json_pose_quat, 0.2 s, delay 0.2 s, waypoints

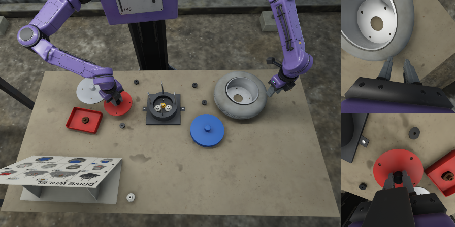R 457 -170 62, 0 0 -100, 62 -78 0, 25. L 533 549 126, 0 0 -100, -33 94 0, 32. Base. Camera 968 67 957, -42 1 -91, 11 99 -3
{"right": {"position": [0.457, -0.170, 0.062], "rotation": [0.002, -0.945, -0.328, 0.000], "gripper": 0.025}, "left": {"position": [0.533, 0.549, 0.126], "rotation": [0.001, 0.169, -0.986, 0.000], "gripper": 0.032}, "base": [0.000, 0.000, 0.000]}

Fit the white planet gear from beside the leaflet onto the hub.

{"right": {"position": [0.457, -0.170, 0.088], "rotation": [0.001, -0.945, -0.328, 0.000], "gripper": 0.000}, "left": {"position": [0.532, 0.549, 0.126], "rotation": [0.001, 0.171, -0.985, 0.000]}, "base": [0.000, 0.000, -0.001]}
